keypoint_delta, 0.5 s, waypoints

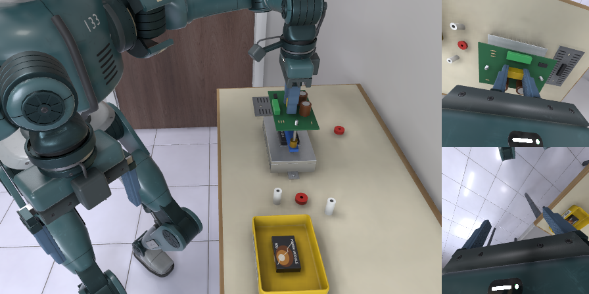R -178 378 279, 0 100 0, 67 0 74, 110. L 141 432 631, 0 100 0, -1 0 100, 29. Base. Camera 1325, -2 66 75, 100 3 0

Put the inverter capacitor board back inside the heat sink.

R500500500 L499504501501499490501499507 B500500500
